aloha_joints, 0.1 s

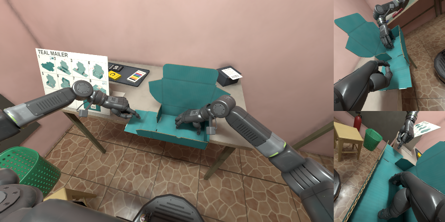R joints 55 23 -60 92 70 -68 -27, 455 13 817, 1 0 -100, 14 99 0, 88, tips 15 -5 124, 21 99 126, 4 99 125, -12 99 121, -28 99 105. L joints 48 74 -57 97 117 -54 -64, 431 317 849, 6 -14 -99, -36 92 -15, 0, tips 33 -78 95, 29 -110 121, 5 -40 64, -10 -37 59, -22 -37 54. Torso joints 269. Base. Head 14 46. Camera 97 22 1356, 63 17 -76, 24 -97 -1
[0.845, 1.283, -0.993, 1.698, 2.043, -0.944, -1.109, 0.00, 0.033, -0.078, 0.095, 0.029, -0.110, 0.121, 0.005, -0.040, 0.064, -0.010, -0.037, 0.059, -0.022, -0.037, 0.054, 0.952, 0.394, -1.044, 1.613, 1.221, -1.191, -0.476, 0.92, 0.015, -0.005, 0.124, 0.021, 0.099, 0.126, 0.004, 0.099, 0.125, -0.012, 0.099, 0.121, -0.028, 0.099, 0.105, 0.269, 0.000, 0.000, 0.000, 0.245, 0.801]

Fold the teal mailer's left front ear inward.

[0.817, 1.343, -0.987, 1.753, 2.069, -0.971, -1.168, 0.00, 0.034, -0.078, 0.095, 0.029, -0.111, 0.121, 0.005, -0.040, 0.064, -0.010, -0.037, 0.059, -0.021, -0.038, 0.054, 0.955, 0.385, -1.069, 1.589, 1.206, -1.220, -0.465, 0.77, 0.016, -0.005, 0.124, 0.021, 0.098, 0.125, 0.004, 0.088, 0.128, -0.012, 0.100, 0.121, -0.028, 0.100, 0.105, 0.269, 0.000, 0.000, 0.000, 0.243, 0.798]
